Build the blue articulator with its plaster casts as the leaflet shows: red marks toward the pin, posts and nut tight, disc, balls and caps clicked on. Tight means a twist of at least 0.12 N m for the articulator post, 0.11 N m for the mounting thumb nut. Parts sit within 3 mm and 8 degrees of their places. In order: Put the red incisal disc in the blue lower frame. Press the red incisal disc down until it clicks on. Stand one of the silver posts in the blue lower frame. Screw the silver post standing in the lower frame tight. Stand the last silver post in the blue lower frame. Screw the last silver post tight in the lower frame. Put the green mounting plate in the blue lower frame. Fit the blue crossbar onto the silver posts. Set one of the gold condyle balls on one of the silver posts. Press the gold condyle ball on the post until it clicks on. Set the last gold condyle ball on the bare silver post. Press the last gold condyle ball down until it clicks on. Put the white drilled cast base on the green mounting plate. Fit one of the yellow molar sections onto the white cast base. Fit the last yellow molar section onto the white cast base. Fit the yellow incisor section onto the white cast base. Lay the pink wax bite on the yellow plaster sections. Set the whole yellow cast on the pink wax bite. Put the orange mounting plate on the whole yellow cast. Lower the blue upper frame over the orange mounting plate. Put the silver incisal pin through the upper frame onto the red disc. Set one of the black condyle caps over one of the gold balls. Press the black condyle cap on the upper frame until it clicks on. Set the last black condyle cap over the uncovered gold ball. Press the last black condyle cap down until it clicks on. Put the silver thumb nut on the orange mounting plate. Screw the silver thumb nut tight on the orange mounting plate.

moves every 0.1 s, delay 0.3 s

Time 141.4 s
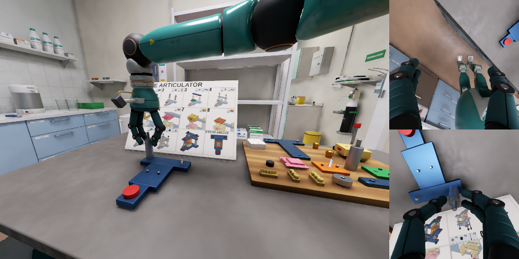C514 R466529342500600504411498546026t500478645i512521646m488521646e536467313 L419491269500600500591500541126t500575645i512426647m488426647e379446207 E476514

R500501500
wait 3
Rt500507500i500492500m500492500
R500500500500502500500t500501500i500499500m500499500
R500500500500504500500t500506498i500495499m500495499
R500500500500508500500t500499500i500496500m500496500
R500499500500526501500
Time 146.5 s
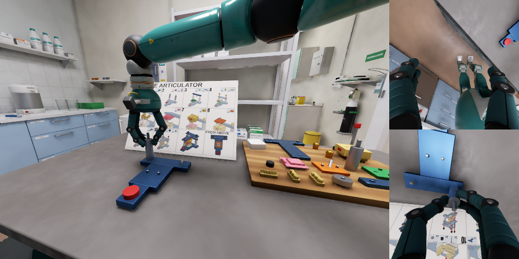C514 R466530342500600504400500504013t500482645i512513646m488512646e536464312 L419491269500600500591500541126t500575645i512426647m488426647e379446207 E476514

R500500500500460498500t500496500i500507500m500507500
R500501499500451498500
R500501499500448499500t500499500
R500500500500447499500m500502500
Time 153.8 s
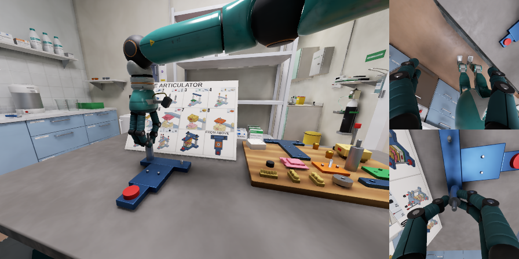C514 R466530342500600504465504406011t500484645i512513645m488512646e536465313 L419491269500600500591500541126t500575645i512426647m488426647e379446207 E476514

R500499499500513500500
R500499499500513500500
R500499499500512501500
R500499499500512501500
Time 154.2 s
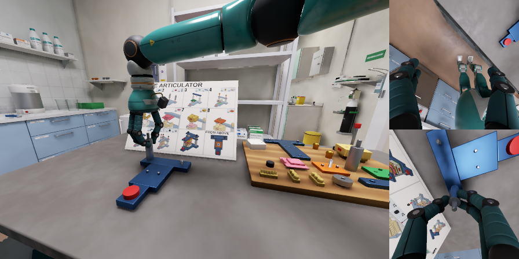C514 R466530342500600504447503415011t500484645i512513645m488512646e536465313 L419491269500600500591500541126t500575645i512426647m488426647e379446207 E476514

R500499499500513500500
R499499499500513500500
R499499499500513500500
R500499499501513501500
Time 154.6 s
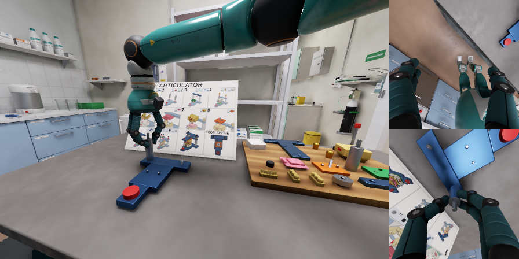C514 R466530342500600503432502427011t500484645i512513645m488512646e536465313 L419491269500600500591500541126t500575645i512426647m488426647e379446207 E476514

R500499499501513501500
R499499499500513500500
R499499499500515500500
R499499499500516501500
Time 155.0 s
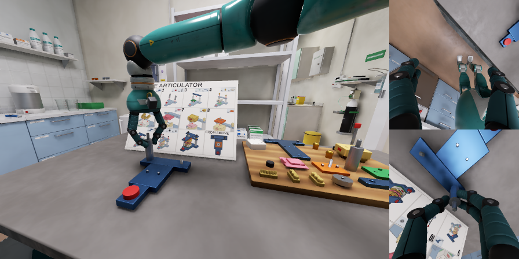C514 R466530342500600504418502442011t500484645i512513645m488512646e536465313 L419491269500600500591500541126t500575645i512426647m488426647e379446207 E476514

R499499499500513501500
R499499499500509500500
R499499500500507500500
R499499500500506500500
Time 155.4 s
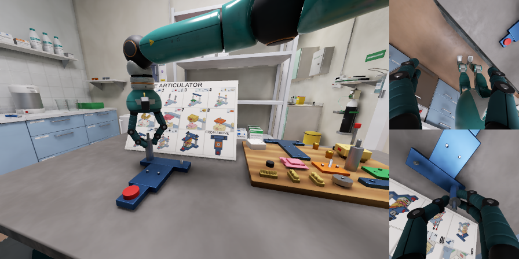C514 R466530342500600504408502462011t500484645i512512645m488512646e536465312 L419491269500600500591500541126t500575645i512426647m488426647e379446207 E476514

R499499500500506501500
R499499500500506501500
R500500500500498500500
hold
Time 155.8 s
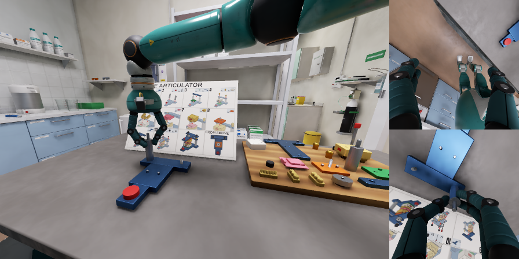C514 R467530341501600503404502473011t500484645i512512645m488513646e536465312 L419491269500600500591500541126t500575645i512426647m488426647e379446207 E476514

hold
hold
hold
Rt500514494i500492497m500491496
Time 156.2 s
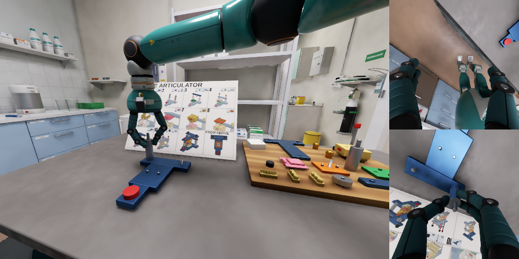C514 R467530341500600503404501473011t500484645i512512645m488513646e536465313 L419491269500600500591500541126t500575645i512426647m488426647e379446207 E476514

R500500500500501499500t500502499i500499499m500498499
Rt500499500i500501500m500501500
R499499500t500498500i500502500m500502500
R500498500t500497500i500503500m500503500
R500496500t500494500i500507500m500507500
R500490500t500494500i500509500
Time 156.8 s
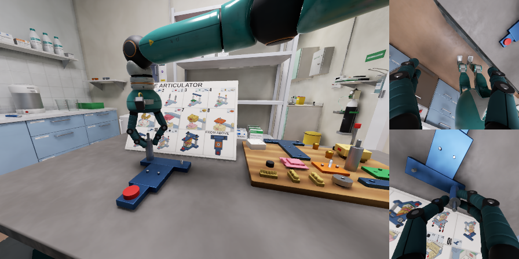C514 R467530341501600503403502474014t500482645i512513646m488515646e535465312 L419491269500600500591500541126t500575645i512426647m488426647e379446207 E476514

R501483500500499500500t500497500i500506501
R507471499500497500500m500503500
R516464499500494500500
R530475497500484500500
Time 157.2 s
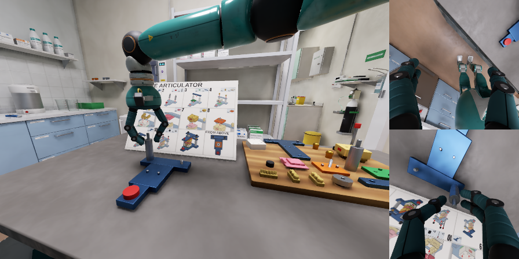C514 R467527341501600503404502474027t500476645i512521646m488521646e535464312 L419491269500600500591500541126t500575645i512426647m488426647e379446207 E476514

R542490495499474500500
R550498495498469499500
R552498495499468499500
R553499494499469500500
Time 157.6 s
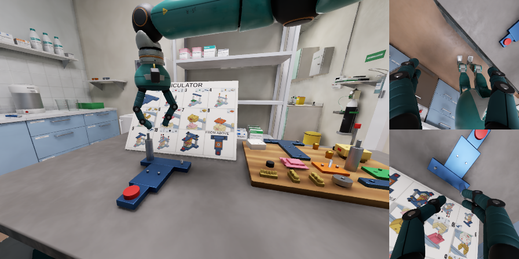C514 R476516340500600504410502456029t500476645i512522647m488523646e544457314 L419491269500600500591500541126t500575645i512426647m488426647e379446207 E476514

R554499494499469499500
R554499494499469499500
R553498494498469499500
R553498495498469499500
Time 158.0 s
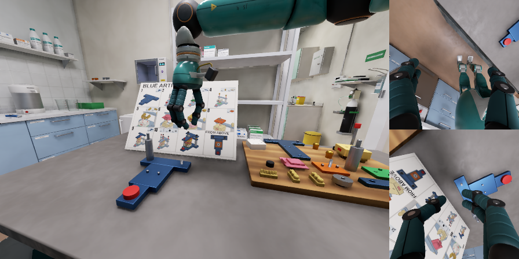C514 R500515338499600503441502420029t500476645i512522647m488523646e569456315 L419491269500600500591500541126t500575645i512426647m488426647e379446207 E476514

R554499495499469499500
R554499494499468499500
R553498494499468500500
R553499495500469500500
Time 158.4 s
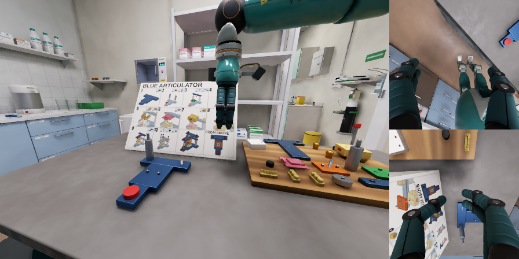C514 R524514336500600501484501401029t500476645i512522647m488523646e591455310 L419491269500600500591500541126t500575645i512426647m488426647e379446207 E476514

R553499495500469500500
R553499494500468499500
R553498494500468499500
R553498495500469500500
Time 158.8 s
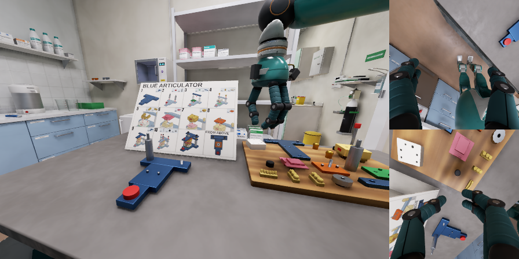C514 R548514333500600501532500405029t500476645i512522647m488523646e611453298 L419491269500600500591500541126t500575645i512426647m488426647e379446207 E476514

R553499495500469500500
R554499495500468500500
R554498495500468499500
R553498495501468499500e513492466
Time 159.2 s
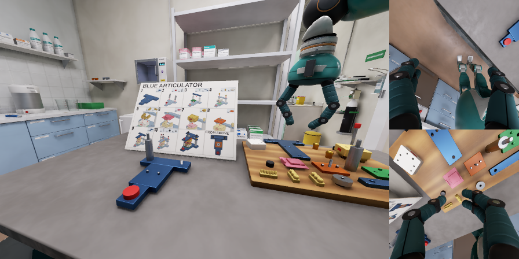C514 R572513331500600500572500431029t500476645i512522647m488523646e625449282 L419491269500600500591500541126t500575645i512426647m488426647e379446207 E476514

R550500495501470500500
R536504496500478500500
R521508497500487499500
R510510500500494499500
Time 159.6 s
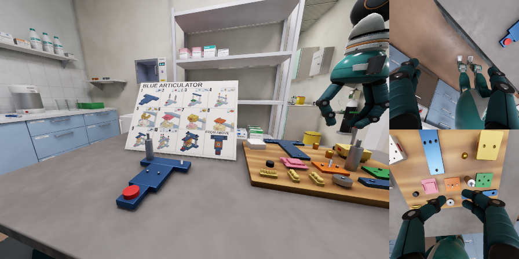C514 R595512329501600501596500472029t500476645i512522647m488523646e632444266 L419491269500600500591500541126t500575645i512426647m488426647e379446207 E476514

R503509500500498500500
R500507500
hold
R500501500
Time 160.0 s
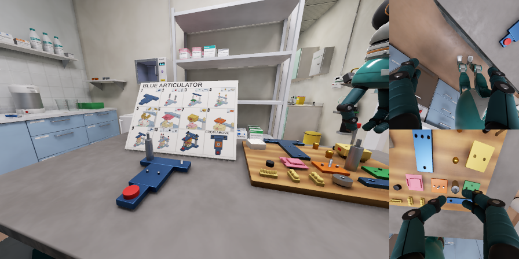C514 R604516328501600501599499489029t500476645i512522647m488523646e634443260 L419491269500600500591500541126t500575645i512426647m488426647e379446207 E476514

hold
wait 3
R501505500t500501500i500499500
R502511500t500507498i500494498m500495499
R502520500t500502500i500498500m500499500
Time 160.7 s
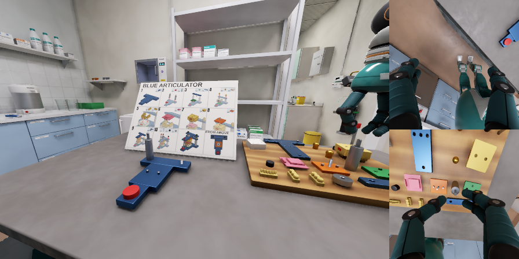C514 R604517328501600501599499490029t500476645i512522647m488523646e633443260 L419491269500600500591500541126t500575645i512426647m488426647e379446207 E476514

R501526500t500507498i500494499m500494499
R500523500t500500501i500500501m500500501
R500516500t500498501i500502501
R500509500
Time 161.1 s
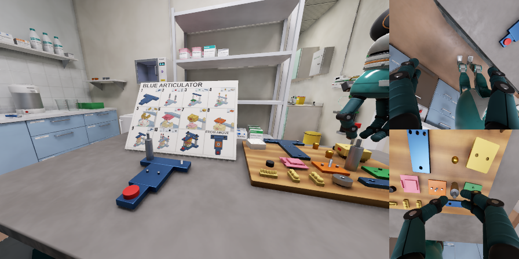C514 R605522328501600501599499490022t500480644i512519646m488521646e633443261 L419491269500600500591500541126t500575645i512426647m488426647e379446207 E476514

R500505500500500500500
hold
hold
Rt500499500
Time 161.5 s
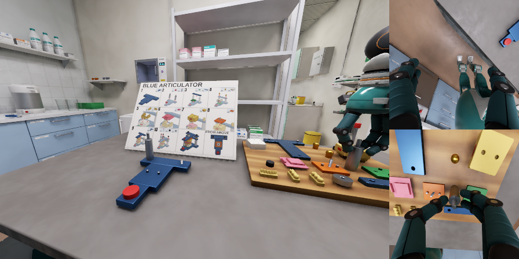C514 R605530328501600501599499490023t500480645i512520647m488520647e633444264 L419491269500600500591500541126t500575645i512426647m488426647e379446207 E476514

hold
Rt500504500i500495500m500496500
Rm500495500
Rt500504500i500494500m500495500
Rt500504500i500494500m500495500
Rt500499500i500497500m500495500
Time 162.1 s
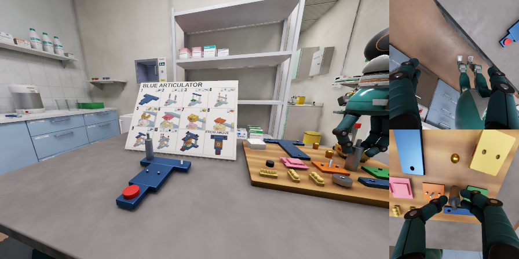C514 R605530328501600501599499490021t500480645i512518647m488519647e633444264 L419491269500600500591500541126t500575645i512426647m488426647e379446207 E476514

Rt500501500m500497500
Rt500505498i500496498m500498499
Rt500510497i500493497m500496498
hold
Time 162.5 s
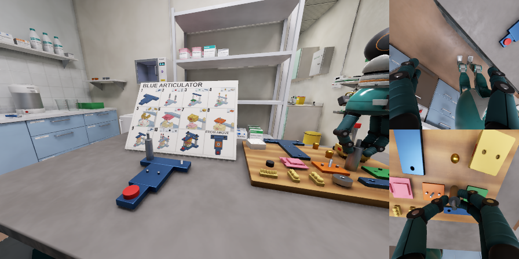C514 R605530328501600501599499490016t500481646i512514647m488514647e633444264 L419491269500600500591500541126t500575645i512426647m488426647e379446207 E476514

Rm500495498
hold
hold
R500497500
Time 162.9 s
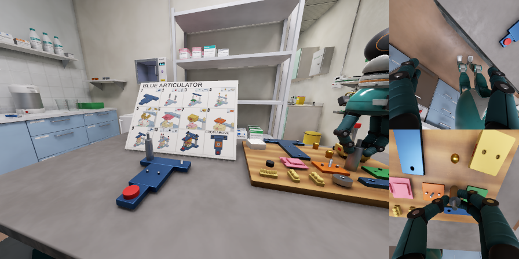C514 R605530328501600501599499490013t500483645i512514647m488513647e633444264 L419491269500600500591500541126t500575645i512426647m488426647e379446207 E476514

R500492500
R498485500
R493479500500499500500
R485478501500494500500
R476482502500487500500
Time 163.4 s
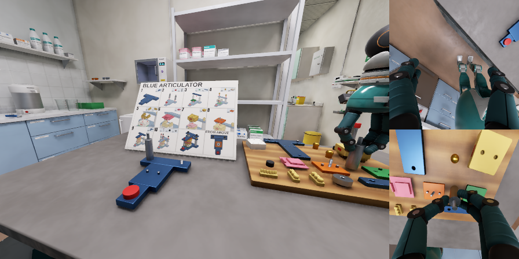C514 R605528328501600500599499490013t500483645i512514647m488513647e633444263 L419491269500600500591500541126t500575645i512426647m488426647e379446207 E476514

R467490502499481500500t500509497i500492498m500494498
R461496502499476500500t500510496i500491497m500493497
R457499503500474500500t500511496m500492497
R455500503500474501500i500490496
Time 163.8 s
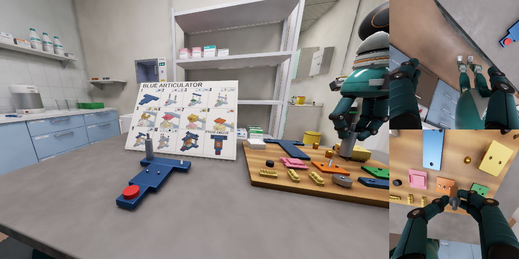C514 R596519328501600501600499504013t500484645i512514647m488513647e632443264 L419491269500600500591500541126t500575645i512426647m488426647e379446207 E476514

R454500503500474501500
R453500503500474500500
R453500503500474500500e478508533
R453501503500474501500e476506532
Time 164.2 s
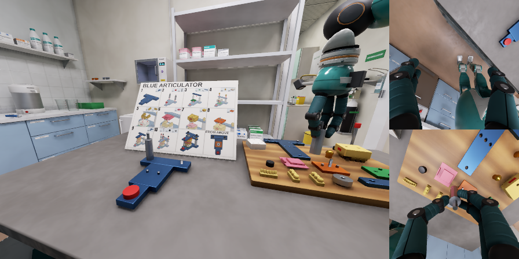C514 R577519329500600500591500542012t500484645i512514647m488513646e629447274 L419491269499600500591500541126t500575645i512426647m488426647e379446207 E476514

R453500503500474501500
R454501502500474500500
R454500503500474500500
R453500503501474500500
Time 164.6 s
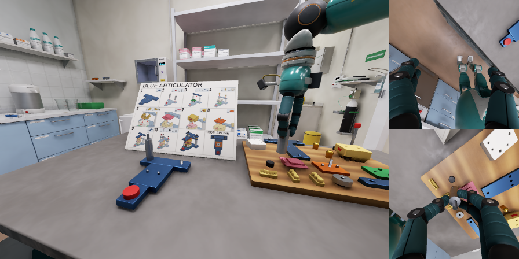C514 R556519331500600500567500574012t500484645i512514647m488513646e620451288 L419491269499600500591500541126t500575645i512426647m488426647e379446207 E476514

R453500503501474501500
R453500503501474501500
R454501503501474500500e460504521
R453501503501474500500
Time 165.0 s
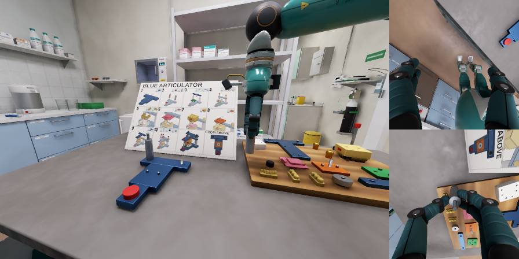C514 R535519332500600501532499595012t500484645i512514647m488513646e606455302 L419491269499600500591500541126t500575645i512426647m488426647e379446207 E476514

R453500503501474500500
R454500503501474500500
R455500503501474500500
R457501502501476501500
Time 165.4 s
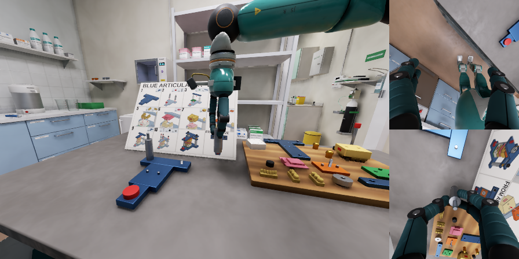C514 R514520333500600501492499600012t500484645i512514647m488513646e588457311 L419491269499600500591501541126t500575645i512426647m488426647e379446207 E476514

R469505501500483501500
R482509501500490500500
R493511501
R498509500
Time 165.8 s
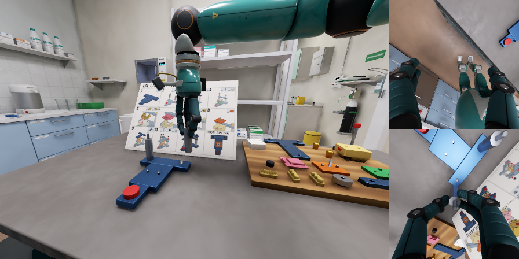C514 R495520334500600502456498590012t500484645i512514647m488513646e570460316 L419491269499600500591500541126t500575645i512426647m488426647e379446207 E476514

R500506500
R500503500
hold
hold
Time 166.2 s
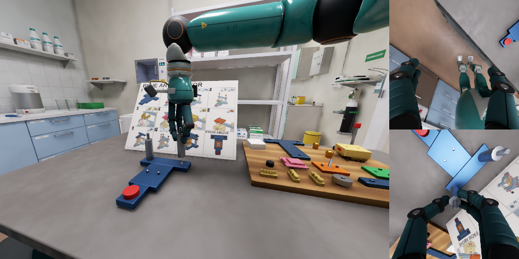C514 R491524334500600502451499587012t500484645i512514647m488513646e564463317 L419491269500600500591500541126t500575645i512426647m488426647e379446207 E476514

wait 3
R500501500
R500503501
R500505501500500501500
R500505500
R500505500
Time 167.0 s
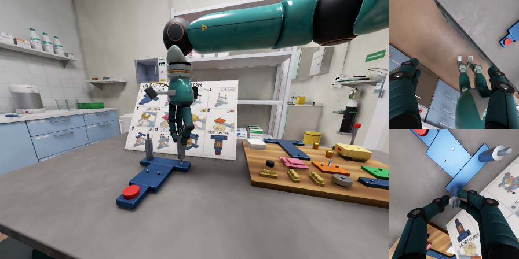C514 R491525334500600502451498587012t500484645i512514647m488513646e565464317 L419491269500600500591500541126t500575645i512426647m488426647e379446207 E476514

R500505500
R500505500
R500504500
hold
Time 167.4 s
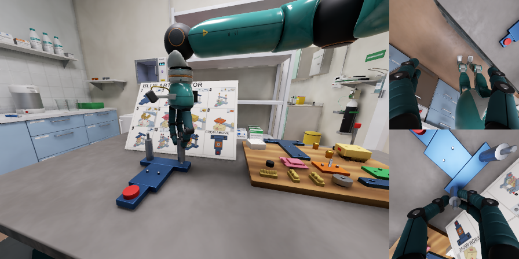C514 R491528335499600502451498587012t500484645i512514647m488513646e565465317 L419491269500600500591500541126t500575645i512426647m488426647e379446207 E476514

R500501500
hold
hold
R500500500499521500500
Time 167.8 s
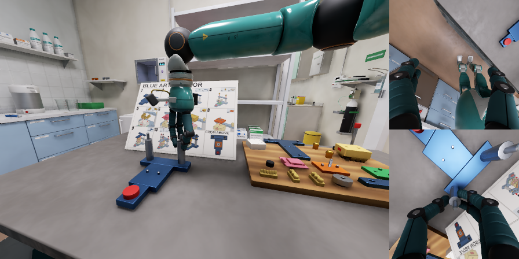C514 R492529335499600502451498587012t500484645i512514647m488513646e565466317 L419491269500600500591500541126t500575645i512426647m488426647e379446207 E476514

R500500500499543500500e499496500
R500500500499551500500
R500500500499552501500
R500500500499552501500
R501500500499552500500
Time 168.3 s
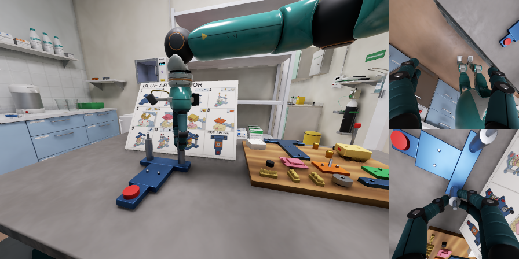C514 R491529335499600501491499600012t500484645i512513647m488513646e565465317 L419491269500600500591500541126t500575645i512426647m488426647e379446207 E476514

R501500500499552500500
R501500500499551500500
R501500500499551500500
R501500500499552500500e499495499
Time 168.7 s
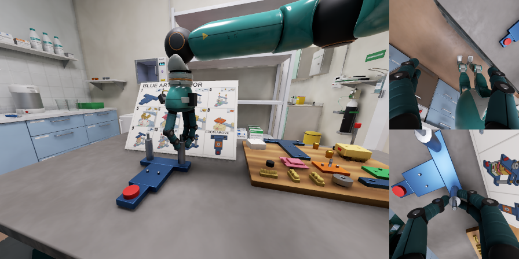C514 R491529335499600501565500576012t500484645i512513647m488513646e565465317 L419491269500600500591500541126t500575645i512426647m488426647e379446207 E476514

R501500500500552500500
R501500500500552500500i500492497m500494498
R501500499499552500500
R502500499499551500500
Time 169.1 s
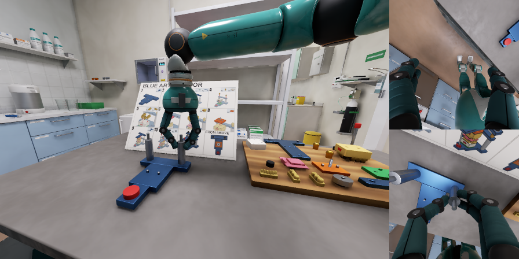C514 R491529335499600501600501508012t500483646i512513647m488512646e565464317 L419491269500600500591500541126t500575645i512426647m488426647e379446207 E476514

R502500499499551500500
R502500499499552500500
R501500499499552501500
R501500499499551501500e500495500
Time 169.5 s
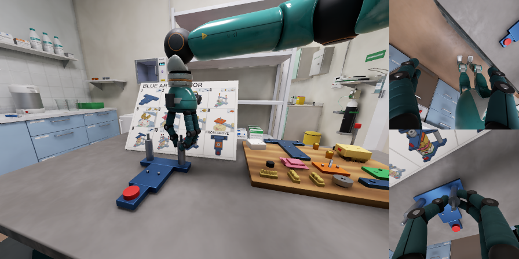C514 R491529335499600502576502435012t500483646i512513647m488512646e565463316 L419492269500600500591500541126t500575645i512426647m488426647e379446207 E476514

R501500499498551500500
R501500499498552500500
R501499498499552500500
R501499498499552500500
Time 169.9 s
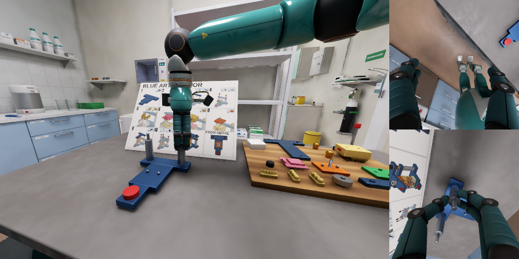C514 R491529335499600502507502400012t500483646i512513647m488513646e565462316 L419491269500600500591500541126t500575645i512426647m488426647e379446207 E476514

R501500498499551500500
R501500498499551500500
R501499498499552501500
R500499499499548501500
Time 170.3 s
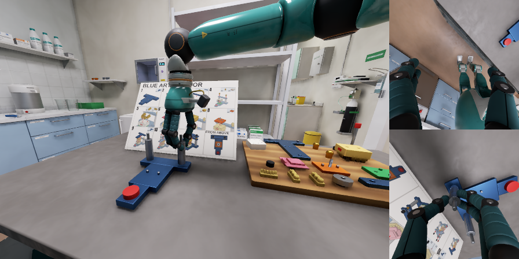C514 R491529335499600501434500425012t500483646i512513647m488513647e564461316 L419491269500600500591500541126t500575645i512426647m488426647e379446207 E476514

R500500499499529500500
R500499498500510500500
R500499499500502500500
hold
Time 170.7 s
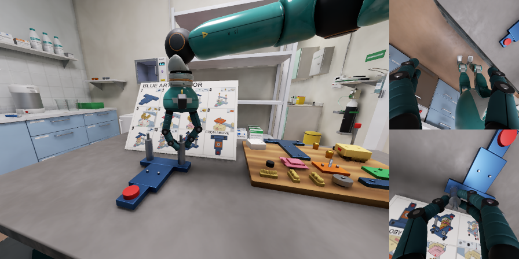C514 R492529335499600502401499487012t500484646i512513647m488513647e564461316 L419491269500600500591500541126t500575645i512426647m488426647e379446207 E476514

hold
R499500499500499500500t500509497i500494498m500495498
R499501500500498500500t500503499i500498499m500498499
R499501500500497500500t500499500i500501500m500501500
R499501500500494500500t500498500i500502500m500502500
